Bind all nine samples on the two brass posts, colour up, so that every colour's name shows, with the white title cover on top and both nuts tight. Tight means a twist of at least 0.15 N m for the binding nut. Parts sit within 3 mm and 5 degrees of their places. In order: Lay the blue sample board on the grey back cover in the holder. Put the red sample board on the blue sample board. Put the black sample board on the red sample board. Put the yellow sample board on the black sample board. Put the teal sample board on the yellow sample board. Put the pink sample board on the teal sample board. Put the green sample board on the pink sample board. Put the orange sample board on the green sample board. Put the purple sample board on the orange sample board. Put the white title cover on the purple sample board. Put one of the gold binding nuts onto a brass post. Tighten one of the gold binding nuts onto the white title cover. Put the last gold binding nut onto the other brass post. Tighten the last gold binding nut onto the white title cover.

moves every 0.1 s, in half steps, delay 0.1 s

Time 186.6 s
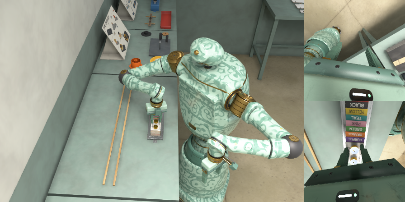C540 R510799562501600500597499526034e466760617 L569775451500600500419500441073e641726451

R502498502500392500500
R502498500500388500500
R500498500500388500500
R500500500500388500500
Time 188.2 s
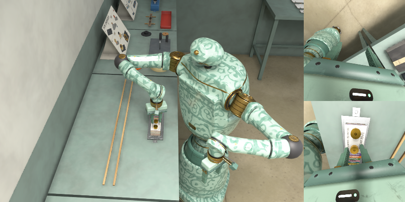C540 R511799562501600499409501458033e462730615 L569775451500600500419500441073e641726451

R500498500500436500500
R502500502500484500467
R500500502500532500500
R500500502500568500500
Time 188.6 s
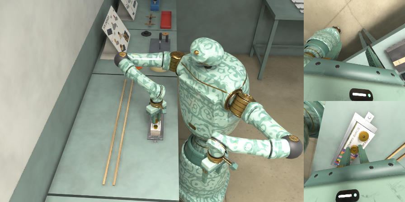C540 R511798562501600499419501442024e462728614 L569775451500600500419500441073e641726451

R500500502500586500500
R502500500500590500500
R502500500500590500500e498520502
R500500500500590498500
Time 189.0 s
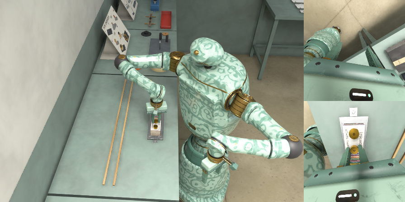C540 R511798562501600499400501502024e462733615 L569775451500600500419500441073e641726451

R500500500500590498500
R500500500500588500500
R500500500500582500500
R502500500500576498500
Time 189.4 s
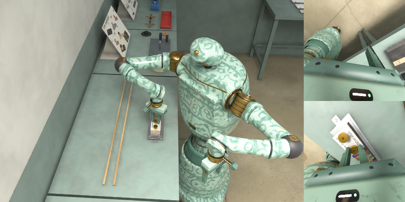C540 R511799562501600500420501561024e462739616 L569775451500600500419500441073e641726451

R502500500500572498500
R500500500500570500500
R500498502500572500500
R500498502498572498500
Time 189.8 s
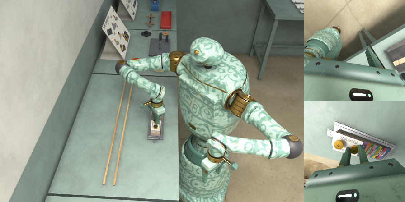C540 R511799562501600500456500590024e462742616 L569775451500600500419500441073e641726451

R500500500498570500500
R502500500500570500500
R502500500500572500500
R500498500500572498500
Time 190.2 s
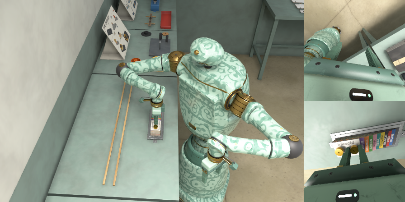C540 R511799562501600500513500599024e463748617 L569775451500600500419500441073e641726451

R500498500500572498500
R500498502500570500500
R502500502500552500500
R502500500500534500500
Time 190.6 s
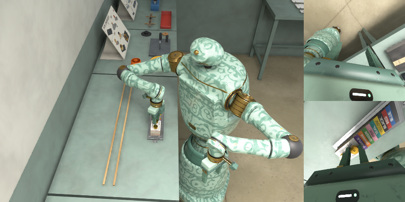C540 R511798562501600500556500583024e464753617 L569775451500600500419500441073e641726451

R502500500500526500500
R500500500500500500500
hold
hold
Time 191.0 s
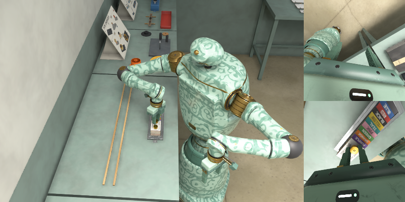C540 R511798562501600500561500580023e464753617 L569775451500600500419500441073e641726451

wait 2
R500500502500502500500
R500500502500526500500
R500500502500548500500
R500500500500540500500
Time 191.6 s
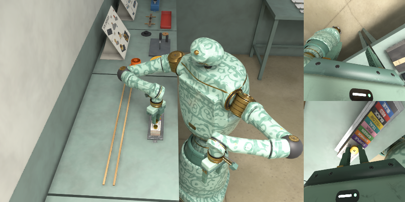C540 R511798562501600500569500573023e465754617 L569776451500600500419500441073e641726451

hold
hold
hold
R502500500500502500511
hold
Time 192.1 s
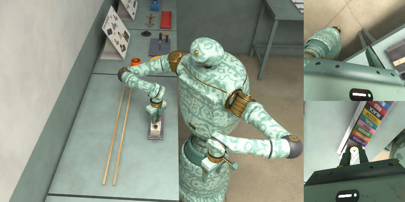C540 R511798562501600500577499564023e465755617 L569775451500600500419500441073e641726451

hold
hold
R500486502
R500466502
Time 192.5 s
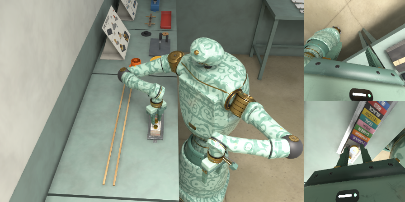C540 R511798562501600500577499563034e465755617 L569775451500600500419500441073e641726451

R486446511500498500500
R463432528
R441430544
R429440555
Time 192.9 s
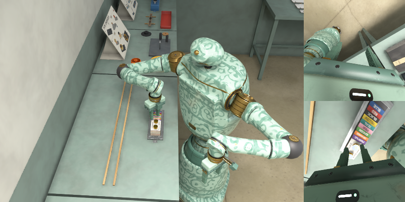C540 R505786565501600500577500564034e463746625 L569776451500600500419500441073e641726451

R432454550
R449468539
R470482522
R488492511
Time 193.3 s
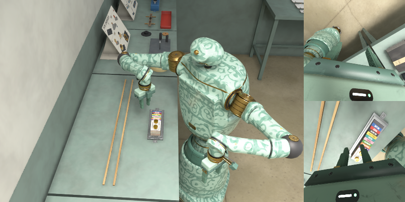C540 R494778574501600499577500564034e464740638 L569775451500600500419500441073e641726451

hold
hold
R500500500
hold
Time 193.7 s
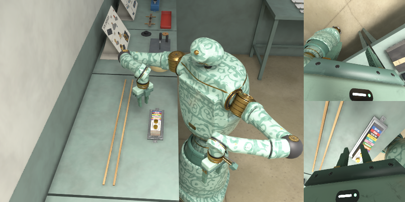C540 R492777575501600500577499564034e465740640 L569775451500600500419500441073e641726451

hold
R500500500
hold
hold
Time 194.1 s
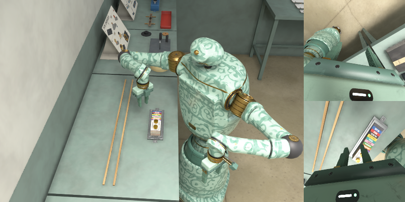C540 R492777575501600500577500564034e465740640 L569775451500600500419500441073e641726451

hold
hold
hold
hold
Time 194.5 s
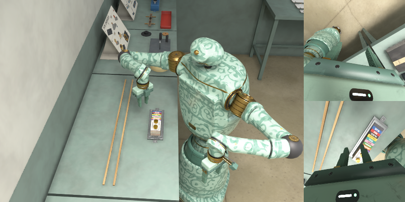C540 R492777575501600500577500564034e465740640 L569775451500600500419500441073e641726451

done
